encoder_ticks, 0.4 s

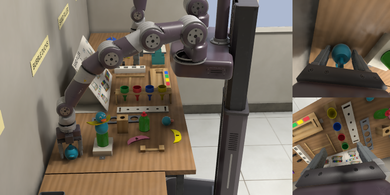R joints -14 14 37 117 0 12 14, 327 -123 252, 0 0 -100, 0 100 0, 94. L joints 22 92 6 46 0 36 92, 525 373 21, 0 0 -100, -92 -40 0, 68. Torso joints 862. Base. Camera 2 1541 963, 15 -86 -48, -99 -16 -1
1891,2203,2471,3379,2047,2187,2206,94,2293,3095,2117,2566,2046,2462,3095,68,862,0,0,2048

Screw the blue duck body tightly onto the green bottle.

1891,2203,2471,3379,2047,2187,2206,94,2293,3093,2118,2568,2046,2462,3095,28,862,0,0,2048
